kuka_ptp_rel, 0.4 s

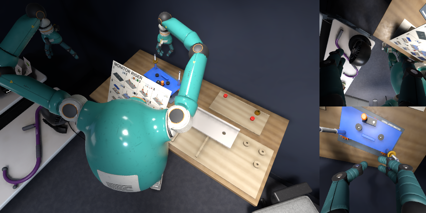R joints 116 41 -88 62 -69 91 146, 577 -105 1064, 0 0 -100, 20 98 0, 23, tips 0 -21 146, 12 20 147, -12 20 147. L joints 148 104 -102 104 -61 115 -58, 332 409 1217, -1 -1 -100, 0 -100 1, 126, tips 0 75 145, 12 -74 147, -12 -74 147. Torso joints 467. Base. Camera -335 -225 1876, 53 10 -84, 14 -99 -3

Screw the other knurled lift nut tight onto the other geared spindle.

R: PTP_REL {A1 -3.45, A2 16.86, A3 1.30, A4 17.42, A5 -1.57, A6 -1.32, A7 -13.36}
R: GRIP(22.9)
L: PTP_REL {A1 0.02, A2 -0.09, A3 0.01, A4 0.04, A5 0.05, A6 -0.02, A7 0.12}
